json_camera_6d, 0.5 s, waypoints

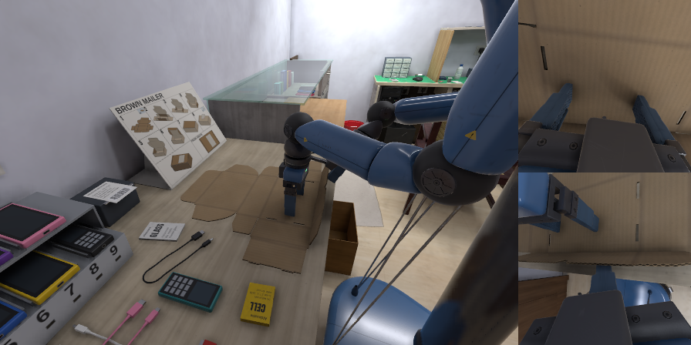R 223 15 735, -55 80 23, 10 -21 97, 0. L 104 82 703, 3 86 51, 37 -48 79, 94. Base. Camera 1266, -3 -86 -51
{"right": {"position": [0.223, 0.015, 0.735], "rotation": [-0.827, -0.561, -0.033, 0.105, -0.212, 0.972], "gripper": 0.000}, "left": {"position": [0.104, 0.082, 0.703], "rotation": [-0.927, -0.171, 0.335, 0.375, -0.483, 0.792], "gripper": 0.094}, "base": [0.000, 0.000, 0.000]}

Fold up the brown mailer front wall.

{"right": {"position": [0.243, 0.030, 0.739], "rotation": [-0.827, -0.561, -0.033, 0.105, -0.212, 0.972], "gripper": 0.000}, "left": {"position": [0.107, 0.091, 0.704], "rotation": [-0.927, -0.163, 0.338, 0.374, -0.482, 0.792], "gripper": 0.094}, "base": [0.000, 0.000, 0.000]}
